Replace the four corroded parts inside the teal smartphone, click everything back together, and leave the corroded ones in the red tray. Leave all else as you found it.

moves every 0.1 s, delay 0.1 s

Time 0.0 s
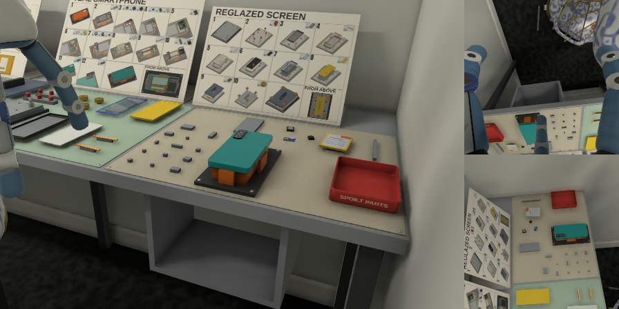C525 R451534329500600500449500586142t500418647i571541647m429541647e372450326

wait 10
R501499502
R505498508499499499500e503498508
R511498519498497498500e506495518
R516499531497496497500e511494527
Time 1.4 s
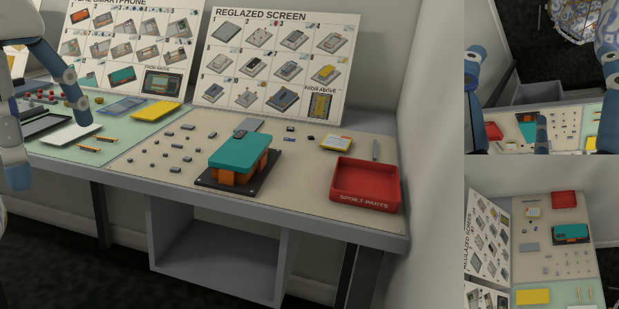C525 R453533331501600499448501585142t500418647i571541647m429541647e373450328

R519504542497495497500e517494533
R520511550498494499500e523496536
R519519553500493500500e528499534
R515525551502494501500
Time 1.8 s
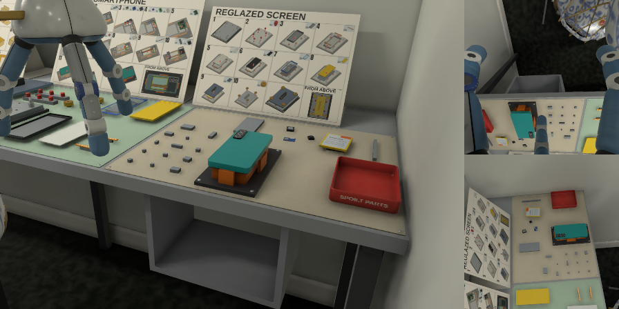C525 R461536351504600495441506580142t500418647i571541647m429541647e381447342

R509527546503495503500
R505522536504496503500
R502514522504497501500e513502506
R500506509502499500500
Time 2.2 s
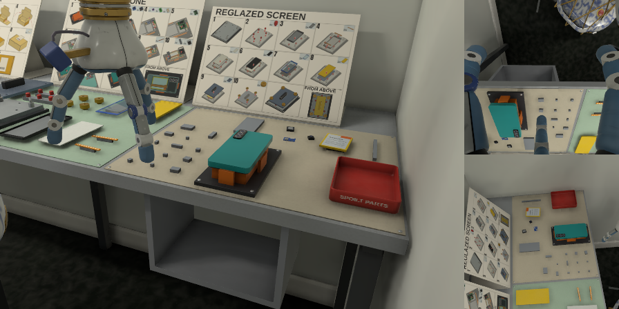C525 R465547369500600499435501576142t500418647i571541647m429541647e393449353

R500501501501500500500
hold
hold
hold
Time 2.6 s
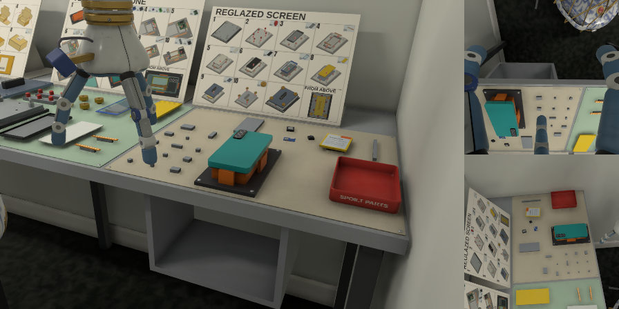C525 R465548370500600500435500576142t500418647i571541647m429541647e394449353

B503496505
B510489515
B519481528
B527473539
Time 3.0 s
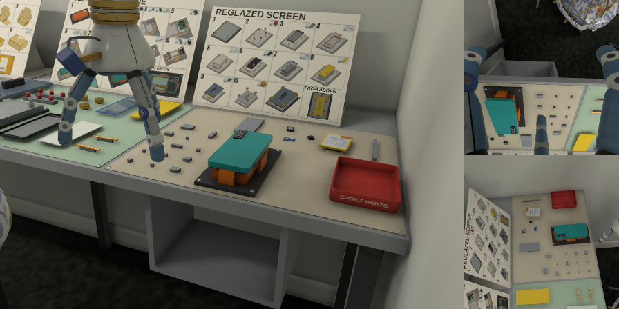C525 R468548372500600500432500574142t500418647i571541647m429541647e396449352

B534467549
B539462557
B543459561
B546456564
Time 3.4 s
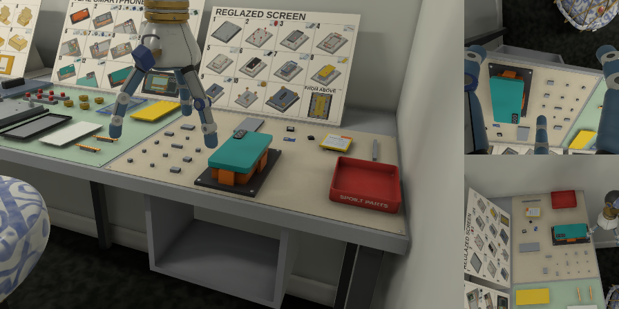C525 R483548383500600500422500562142t500418647i571541647m429541647e414449352

B545457564
B543459562
B538463555
B533467548
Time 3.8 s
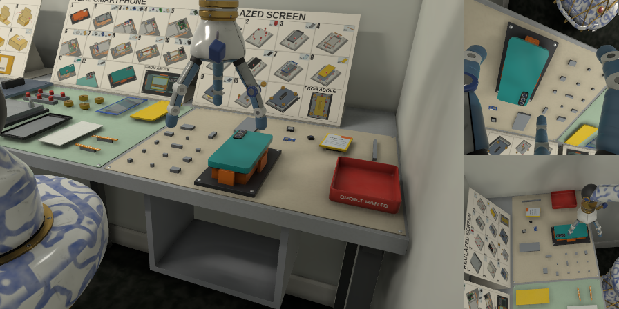C525 R499548399500600500411500546142t500418647i571541647m429541647e437449356

B526474537
B518481526
B509490514
hold
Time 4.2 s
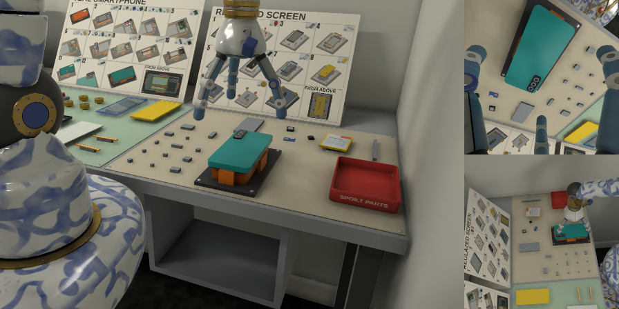C525 R507548409500600500407500537142t500418647i571541647m429541647e451449361

hold
hold
hold
R500503500t500502501i497498501m503498501
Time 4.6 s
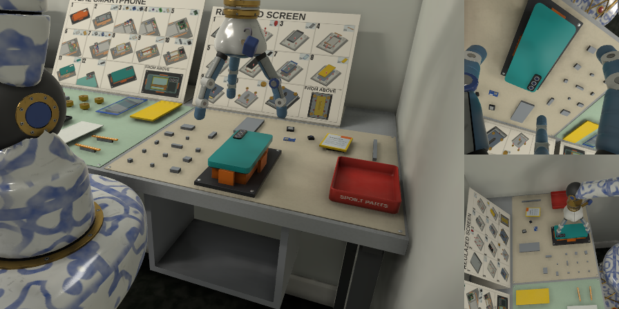C525 R506548409500600500407500537142t500418647i571541647m429541647e452449361

R499508500t500508503i490494504m510494504
R499514501t500505500i496498500m504498500
R499519501500499500500i498499499m502499499
R499522501t500500498
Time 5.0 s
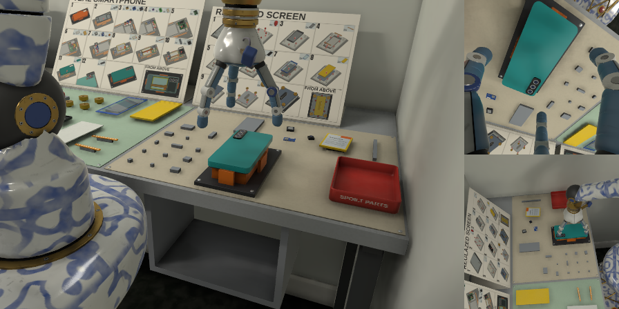C525 R506552410500600500407500536133t500424648i564537649m436537649e453449363

R498523501501499500500t500502499i499499499m501499499
R498522501t500503499i497498499m503498499
R499520501t500505500
R499515500500499500500t500502500i499500500m501500500
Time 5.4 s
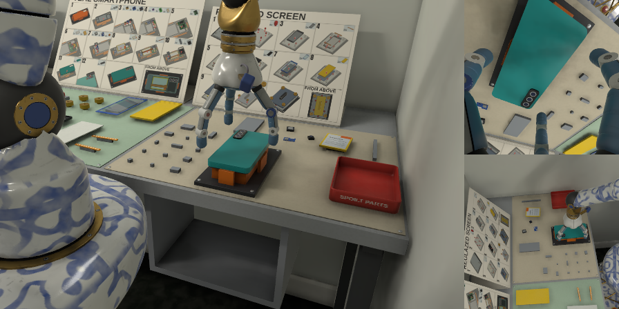C525 R505562410500600500406500535130t500426646i563536647m437536647e456450367

R500510500t500507502i492495502m508495502
R500507500t500499500i499499500m501499500
R500506500t500502501i495497501m505497501
R500504500t500509501i487492501m513492501
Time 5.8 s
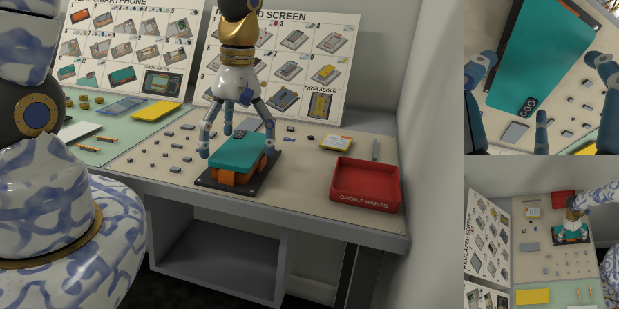C525 R505567410500600500406499534121t500430647i559534648m441534648e458451370

R500503500t500501500i499500500m501500500
Rt500498499i505503499m495503499
Rt500494498
Rt500498499i500500499m500500499
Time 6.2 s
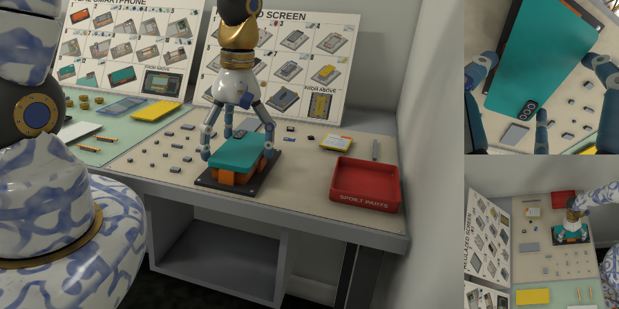C525 R505568410500600500406500534118t500431647i558533648m442533648e459452371

Ri498499499m502499499
Rt500501500
Rt500501500i497498499m503498499
Ri496498500m504498500
Ri496498500m504498500
Ri495497500m505497500
hold
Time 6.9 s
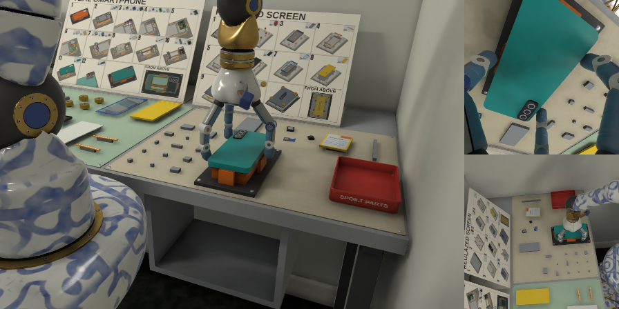C525 R505568410500600500406500534112t500431647i553531647m447531647e459452371

Ri495497500m505497500
Ri495497500m505497500
Ri495497500m505497500
Ri495497500m505497500
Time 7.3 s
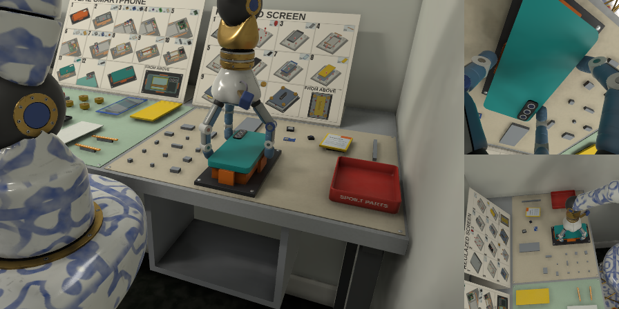C525 R505568410500600500406500534103t500431647i548528646m452527646e459452371

R500500500i495497500m501500500
hold
Ri496497500m499500500
Ri496497500
Ri496497500
Ri496497500
Ri496497500
Ri496497500
hold
Rt500512500i496497500m505497500
Rt500519500i488492498m513492499
Rt500525500i478486496m523487497
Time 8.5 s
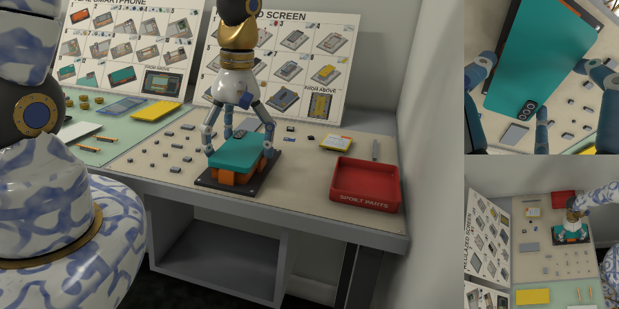C525 R505568410500600500406500534099t500432647i544526647m453527646e459452371

Rt500520500i480487496m519488497
Rt500523499i480484495m518486496
Rt500526498i483483495m514485496
Rt500527498i483482495m515484496
Rt500527498i482481494m516483495
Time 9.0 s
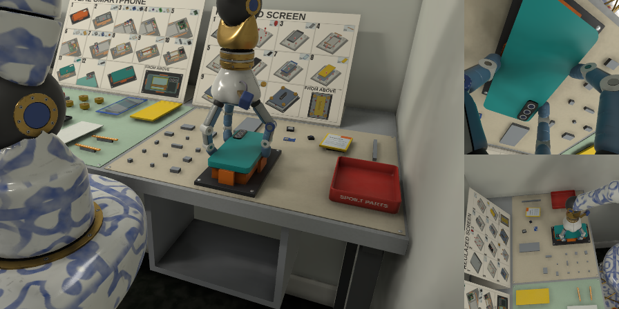C525 R505568410500600500406500534084t500438646i536526646m463526646e458452371

Rt500528498i481480493m517481494
Rt500529498i481479493
Rt500530498i480478493m518480494
R500498500
R500497500i481478493m517480494
R500496500
R500495500i482477493m516480494
hold
R500499500
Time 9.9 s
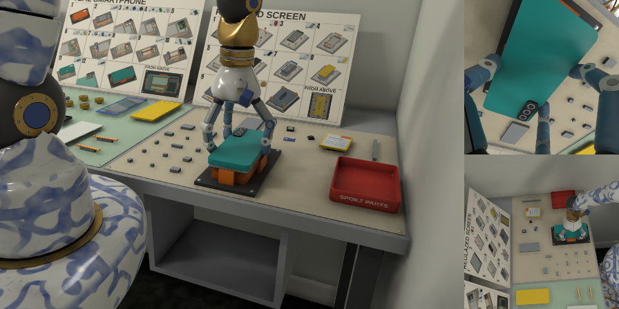C525 R505567410500600500406500534084t500437646i535525646m464525646e458451370

R500499500i483477493m515479495
R500498500
hold
R500499500i484476493m514479495
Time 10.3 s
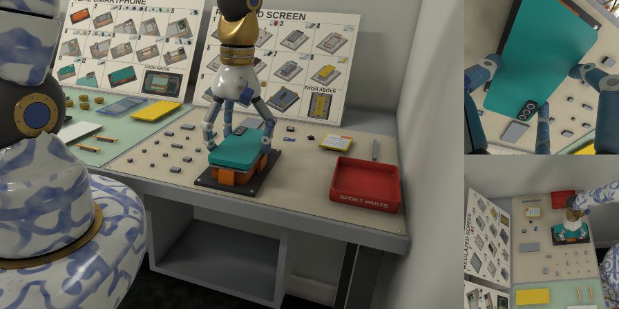C525 R505566410500600500406500534084t500437646i535525646m463525646e458451370

R500499500
hold
R500499500
R500499500i485476493m513479495
R500499500
R500498500
R500498500i486476493m512479495
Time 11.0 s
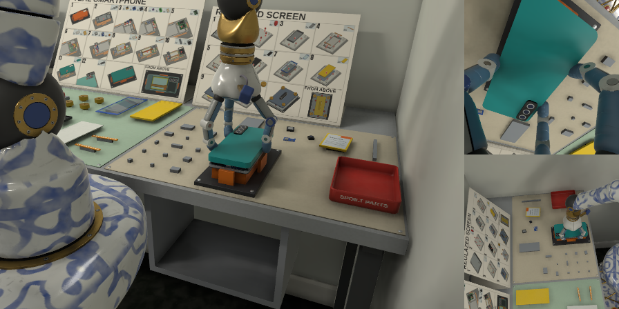C525 R505566410500600500406500534084t500437646i536524646m463524646e458451369

R500497500
R500496500
R500495500
R500496500
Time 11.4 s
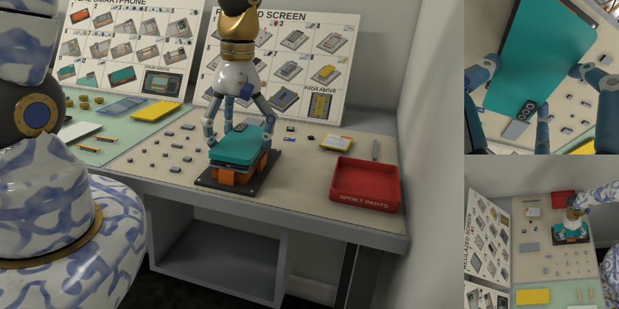C525 R505564410500600500406500534084t500437646i536524646m463524646e457451369

Ri487476494m511479495
hold
hold
R498496506
R494492514
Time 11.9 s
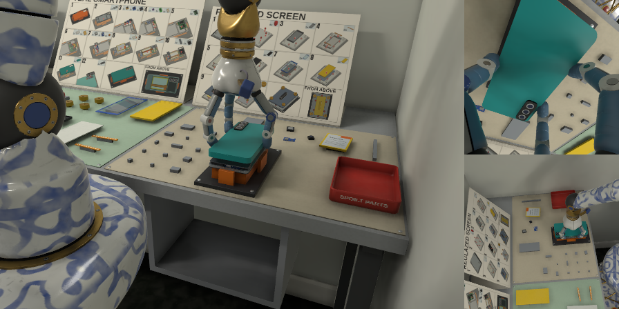C525 R505563411500600500406500534084t500436646i536524646m463524646e457451368

R489493527
R485495539
R482499549
R480503553
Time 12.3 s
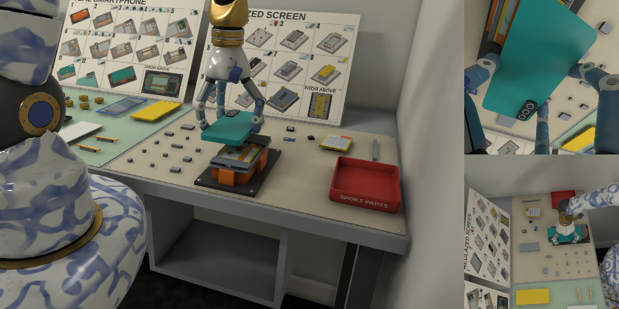C525 R500561424500600500406500534084t500436646i536524646m463524646e456452372

R478508555
R479513554
R482520547
R486524536
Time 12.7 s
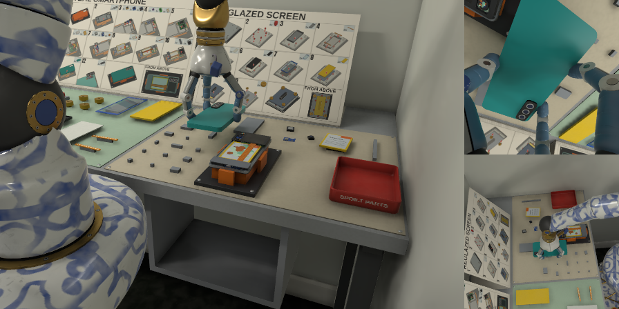C525 R491565448500600499406500534084t500436646i536524646m463524646e458458386

R491523522
R496518510
R499510503
hold
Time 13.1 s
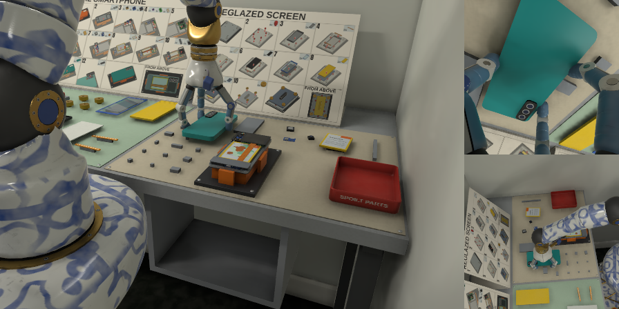C525 R487574457499600500406500534084t500436646i536524646m463524646e459464397

hold
hold
R500501499
R500503499
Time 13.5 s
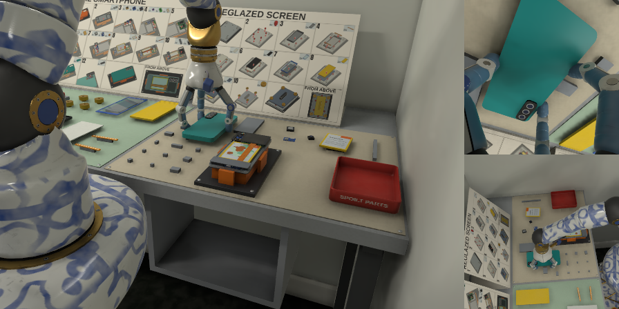C525 R487575457500600500406499534084t500436646i536524646m463524646e459464397

R501504500
R501504500
R500503500e498502503
R500500500
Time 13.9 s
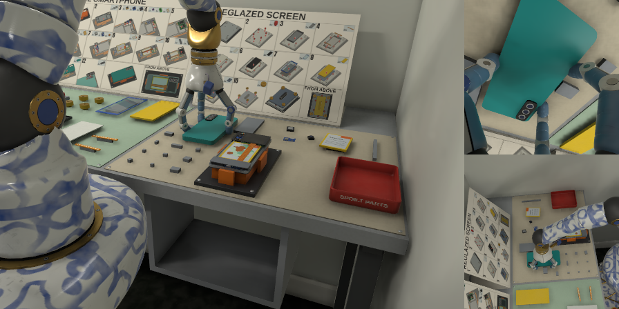C525 R487576457499600501406499534084t500436646i536524646m463524646e460465397

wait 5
Rt500522500i489484496m508486497
Rt500506501i497495500m502496500
Rt500499500i501500500m499500500
Rt500499500i501501500m499501500
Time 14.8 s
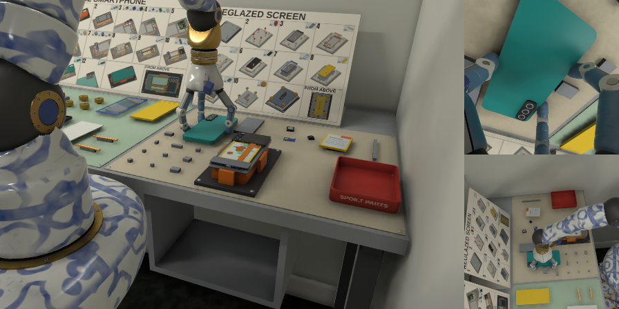C525 R487576457499600500406499534086t500435646i536524646m462524646e459465398

Rt500499500i502501500m498501500
Rt500499500i502501500m498501500
Rt500497500i508503500m492504500
Rt500493500i520509500m481509500
Rt500489501i528512499m474513499
Ri531514497m471514497
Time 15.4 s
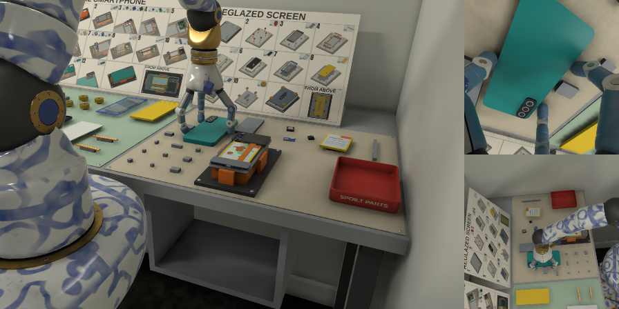C525 R487576457499600500406499534100t500430646i544528647m455528646e459465398

Ri518508497m485508498
Rt500501500i502501500m498501500
R500499500t500504500i494497501m506497501
R500497500t500505500i493497502m506497502
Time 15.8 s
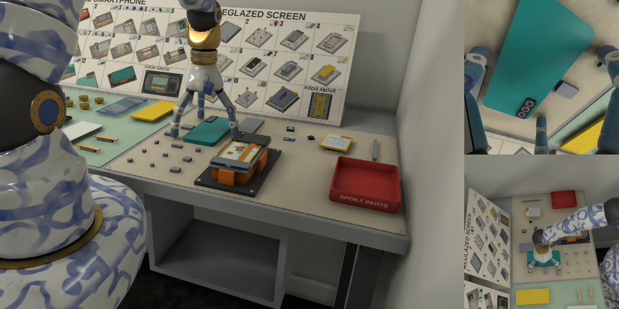C525 R487576457500600500406499534142t500421647i570540645m431540645e459465398

R500495500t500504500
R500493500
R500493500
R500495500
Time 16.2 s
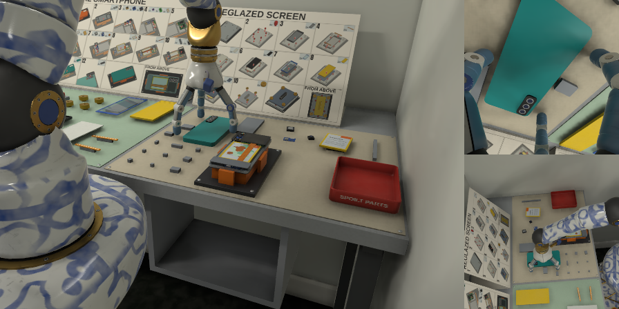C525 R487574457500600500406499534131t500427647i564537646m436537647e459464397

hold
hold
hold
R500499500
R500498500
